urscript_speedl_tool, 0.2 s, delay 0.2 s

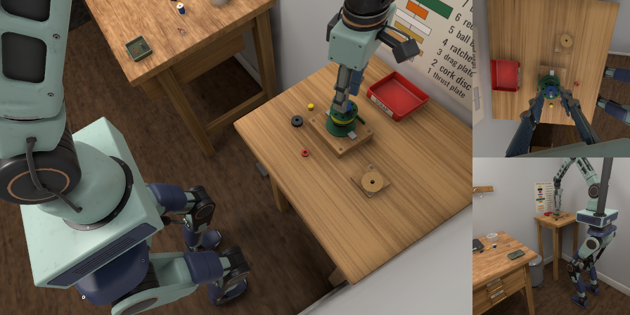R 129 514 390, -1 100 -1, -62 -1 -79, 39. Base. Camera 1479, -17 87 46, 98 19 0

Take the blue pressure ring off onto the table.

speedl(in_tool([-0.004, 0.000, 0.013, 0.00, 0.00, 0.00]), a=5)
rq_move(183)
set_base([0.000, 0.000, 0.00])
